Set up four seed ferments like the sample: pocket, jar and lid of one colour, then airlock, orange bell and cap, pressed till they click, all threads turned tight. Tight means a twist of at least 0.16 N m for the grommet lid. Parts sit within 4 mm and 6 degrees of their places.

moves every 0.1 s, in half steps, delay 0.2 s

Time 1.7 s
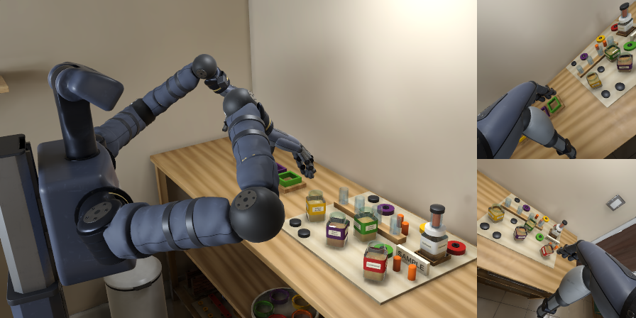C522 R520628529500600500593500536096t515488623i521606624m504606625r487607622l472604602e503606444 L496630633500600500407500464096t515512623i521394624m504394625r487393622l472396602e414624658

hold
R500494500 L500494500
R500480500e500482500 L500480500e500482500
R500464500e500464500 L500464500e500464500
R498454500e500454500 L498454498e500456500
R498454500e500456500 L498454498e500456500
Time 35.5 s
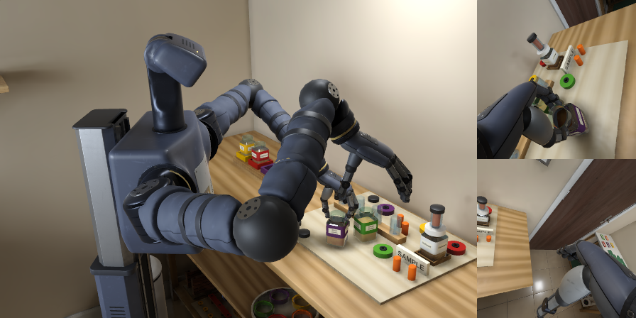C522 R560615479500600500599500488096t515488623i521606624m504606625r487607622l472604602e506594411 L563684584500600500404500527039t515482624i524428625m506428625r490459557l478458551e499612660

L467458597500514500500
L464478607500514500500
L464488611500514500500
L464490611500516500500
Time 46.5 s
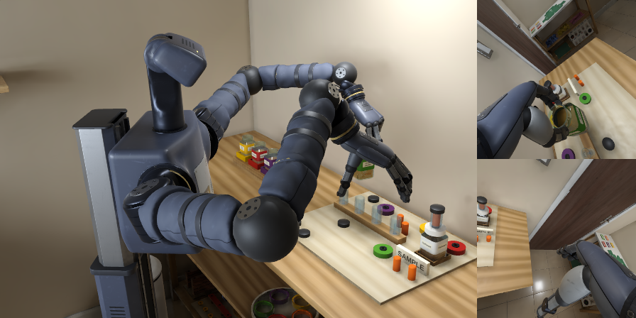C522 R560615479500600500599500489096t515488623i521606624m504606625r487607622l472604602e506593411 L582637604501600500448500585039t515481624i525428625m506427625r490458557l479459552e500602658

L478518610
L472528608502496500500
L464528605502496500500
L456528602500496500500
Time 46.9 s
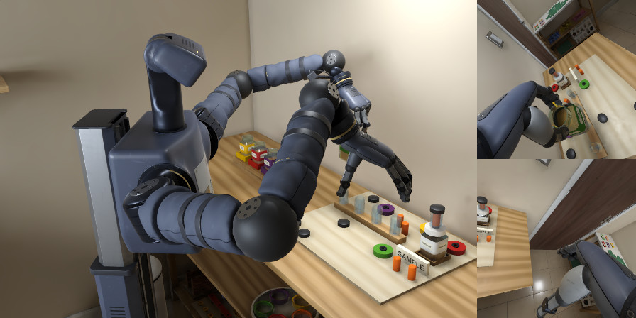C522 R560615479500600500599500489096t515488623i521606624m504606625r487607622l472604602e506593411 L578638628500600500446500584039t515481624i525428625m506427625r490457556l478458551e491609662

L451528598500496500500
L445528595
L437528591502496500500
L432526586
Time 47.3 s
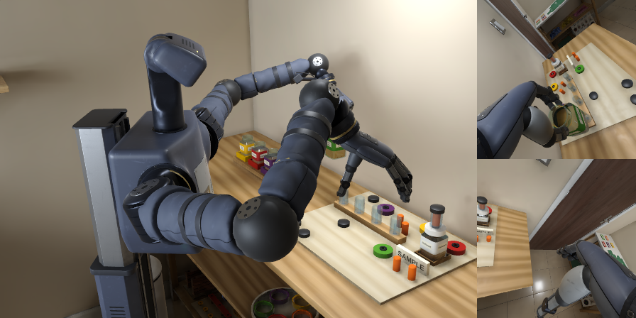C522 R560615479500600500599500489096t515488623i521606624m504606625r487607622l472604602e506593411 L568645650500600499444501583039t515481624i525428625m506427625r490457556l478458551e481616665

L426528584500496502500e454542500
L424530579500496502500
L425534575
L427544574502498500500
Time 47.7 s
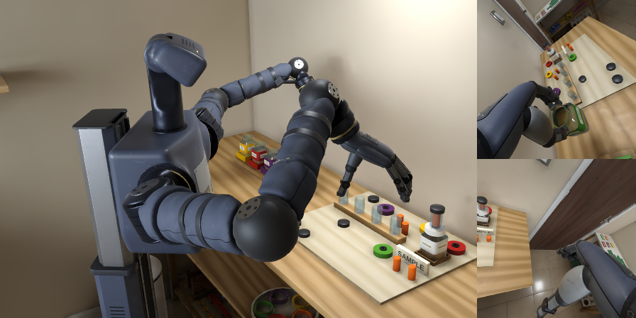C522 R560615479500600500599500489096t515488623i521606624m504606625r487607622l472604602e506593411 L553651669500600499441501581039t515481624i525428625m506427625r490457556l478458551e470625666

L432558566502496500500
L447572551500496500500
L462580537500496502500
L480572518
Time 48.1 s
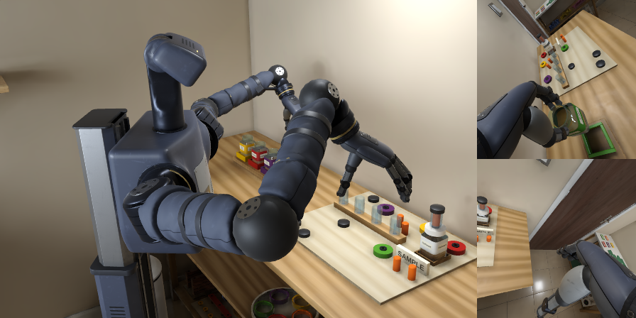C522 R560615479500600500599500489096t515488623i521606624m504606625r487607622l472604602e506593411 L538663684501600500439501579039t515481624i525428625m506427625r490457556l478458551e462630665

L493554505e496514498
L500528500
hold
hold
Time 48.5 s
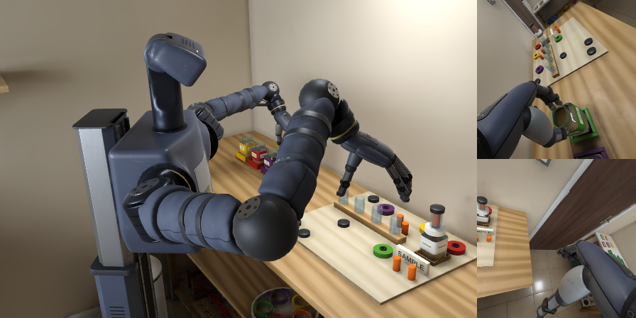C522 R560615479500600500599500488096t515488623i521606624m504606625r487607622l472604602e506593411 L534677688500600499438500579039t515481624i525428625m506427625r490457556l478458551e460633664

hold
L500498498
L502502498
L504506500500498500500
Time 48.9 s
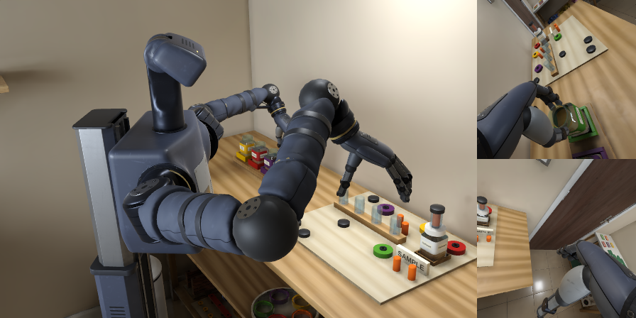C522 R560615479500600500599500488096t515488623i521606624m504606625r487607622l472604602e506593411 L535677688500600500438500579039t515481624i525428625m506427625r490457556l478458551e460633664

L502508500t504471492i497516496m500514495
L500508500
L500508500
L500508500
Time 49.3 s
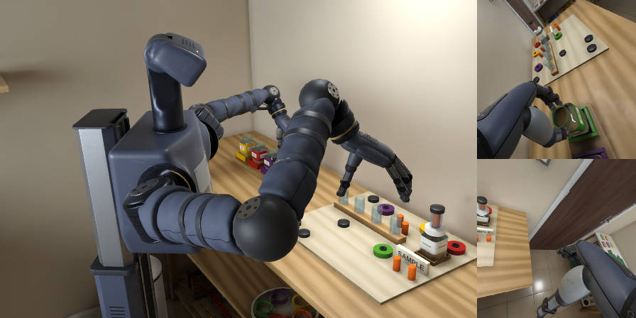C522 R560615479500600500599500489096t515488623i521606624m504606625r487607622l472604602e506593411 L535679688500600500438500578039t516481624i524427625m506427625r490457556l478458551e460633664

L500510500
L500510500
L500510498t501471492
L500508498
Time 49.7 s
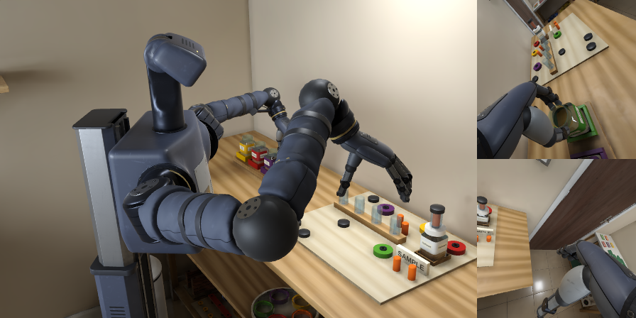C522 R560615479500600500599500489096t515488623i521606624m504606625r487607622l472604602e506593411 L535682688500600500438500578039t517481624i523427625m506428625r490457556l478458551e460633664

L498508500
L500508500
L500506498
L500502498
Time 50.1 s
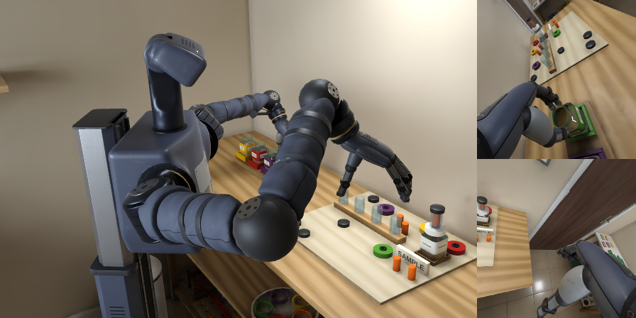C522 R560615479500600500599500489096t515488623i521606624m504606625r487607622l472604602e506593411 L535684688500600500438500578039t517481624i523427625m506427625r490457556l478458551e460633664

hold
hold
L500500500t500479495i499511498m500510497
L500500500500502500500t500494499i500503499m500503499
Lt500501500i500499500m500499500
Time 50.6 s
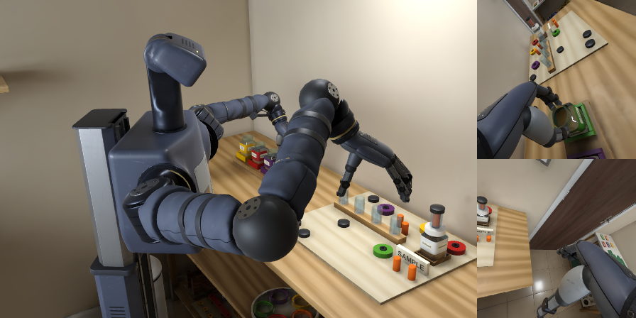C522 R560615479500600500599500488096t515488623i521606624m504606625r487607622l472604602e506593411 L535685688500600500438500578039t517481624i523427625m506427625r490457556l478458551e460633664

L500498500t500502500i500498500m500498500
L500496500t500503500i500497500m500497500
L498490500500498500500t500504500i500496500m500496500
L500472500500496500500t499511500i500488500m500488500r500502503l501502503
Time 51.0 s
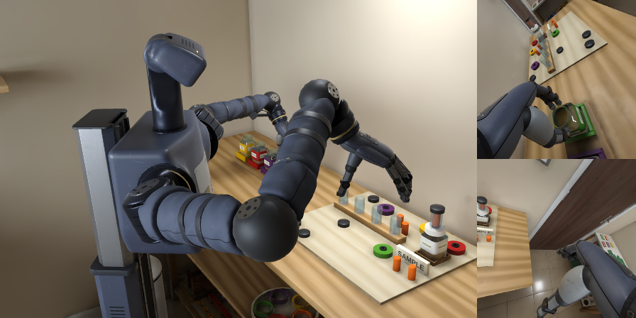C522 R560615479500600500599500488096t515488623i521606624m504606625r487607622l472604602e506593411 L535685688500600500438500579045t517484624i524425625m506425625r490457556l478458551e461633664

L507456493500496500500i500488500m500488500r500502506l500502505
L531454469500492500500t499507500l500501504
L557464445500488500500l500500502
L577480427500486500500r500500502l500500502e516496501
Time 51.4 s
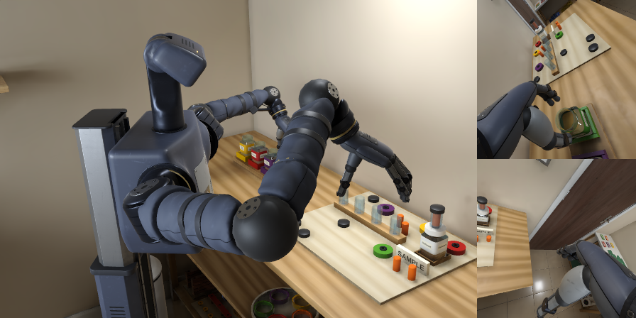C522 R560615479500600500599500488096t515488623i521606624m504606625r487607622l472604602e506593411 L538677686500600500435500576067t516495625i524412625m506412625r490460561l478460555e460632664

L586498420500484500500r500500502
L590504416500484498500r500500502
L588506416500484498500r500500502l501500502
L588506416500482500500r500500502
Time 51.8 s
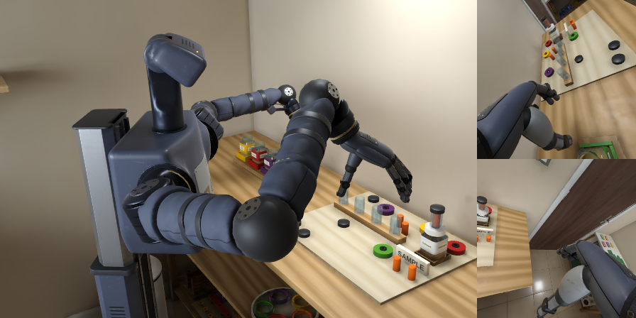C522 R560615479500600500599500488096t515488623i521606624m504606625r487607622l472604602e506593411 L556675669500600500427500568069t515496625i524411625m506412625r490460563l478460557e466629665

L590506416500482500500r500500502
L590506416500484498500l500500501
L590506414500484498500
Re500500500 L590506414498484498500e586462484
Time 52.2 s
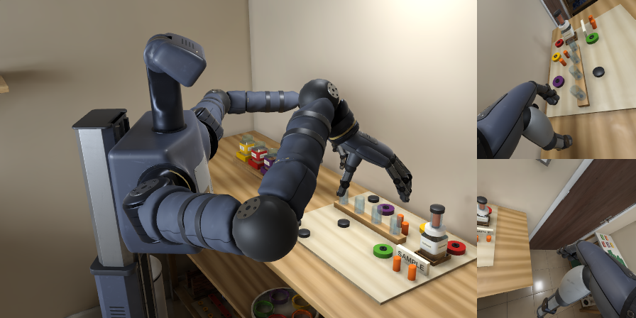C522 R560615479500600500599500488096t515488623i521606624m504606625r487607622l472604602e506593411 L575676651499600501419499559069t515496625i524411625m506412625r490460566l479461559e479619665

L590506414498484498500e589470476
L588510416500482500500e593478468
L590504416500482498500e596482461
L590506416500484498500e595486453
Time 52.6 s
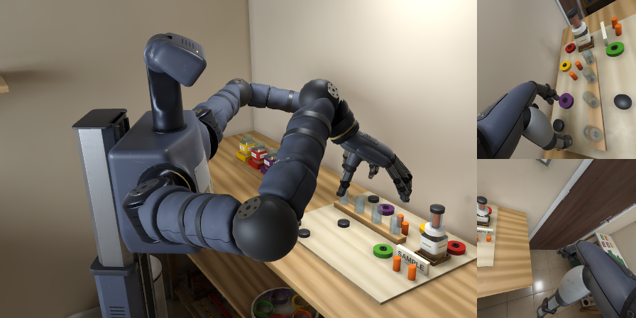C522 R560615479500600500599500489096t515488623i521606624m504606625r487607622l472604602e506593411 L594677632499600500412499548069t515496625i524411625m506412625r490460566l478461559e499611660

L590506416500484498500e596482443
L590506416500484498500e595482432
L588510418502484498500
L588518418502482500500
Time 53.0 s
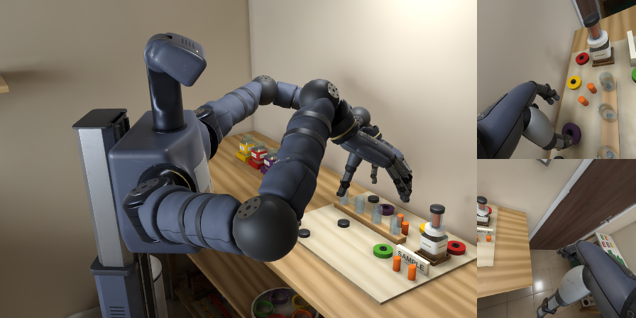C522 R560615479500600500599500488096t515488623i521606624m504606625r487607622l472604602e506593411 L613679614500600499407500537069t515496625i524411625m506412625r490460566l478461559e519608648

L583532423500482500500
L570556436500484498500
L553574453500486498500
L530572475500490498500e535538447
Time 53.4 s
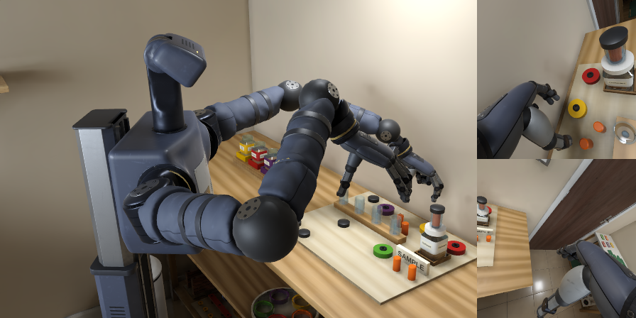C522 R560615479500600500599500488096t515488623i521606624m504606625r487607622l472604602e506594411 L629684598499600500404499527069t515496625i524411625m506412625r490460566l478461559e533609633

L513558493502492498500
L502532502
hold
hold
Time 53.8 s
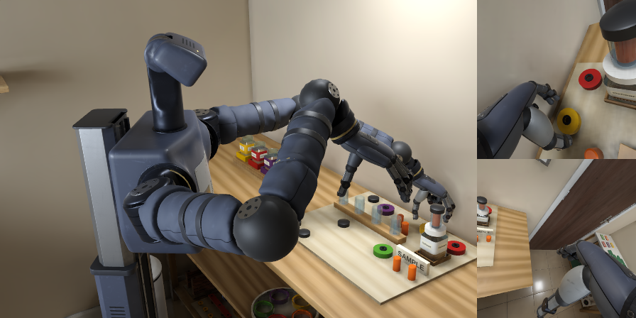C522 R560615479500600500599500489096t515488623i521606624m504606625r487607622l472604602e506593411 L634698593500600500402500520069t515496625i524411625m506412625r490460566l478461559e541618621

hold
L500514500t500496500i500505500m500504500
L500528502m500505500
L500534500t500496500i500505500m500505500
